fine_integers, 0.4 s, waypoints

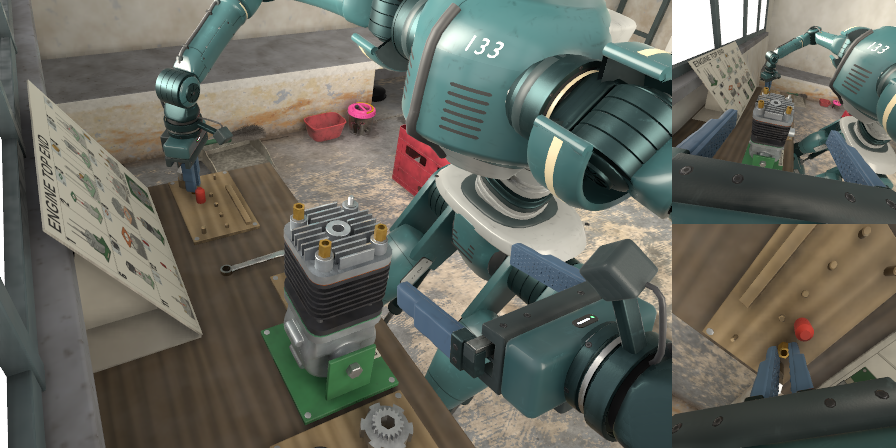R 399 -375 752, -2 -1 -100, 55 83 -2, 13. L 311 305 1072, 1 -97 -26, -100 -1 0, 110. Base. Camera 563 511 1366, -39 -67 -63, -89 45 6
39867,-37539,75212,-9017,-29943,270,1280,31083,30453,107246,14033,-13993,10792,10953,0,0,0

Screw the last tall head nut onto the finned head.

39836,-37436,76121,-8885,-29984,267,814,31099,30442,107232,14036,-14001,10795,10953,-1,3,3
